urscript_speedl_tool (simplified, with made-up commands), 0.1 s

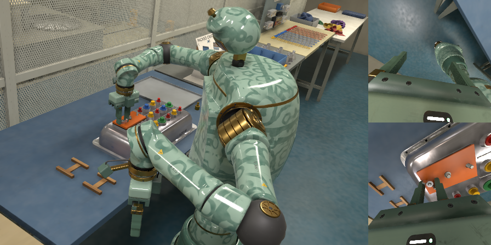R -139 713 1251, 1 100 0, 70 -1 71, 26. L -19 628 659, 0 100 0, -1 0 100, 110. Base. Camera 839, 7 48 87, 99 -15 0

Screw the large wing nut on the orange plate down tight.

right: speedl(in_tool([0.000, 0.000, 0.000, -0.01, -0.01, -0.03]), a=5)
right: rq_move(161)
left: speedl(in_tool([0.000, 0.000, 0.000, 0.00, 0.00, 0.00]), a=5)
left: rq_move(0)
set_base([0.000, 0.000, 0.00])
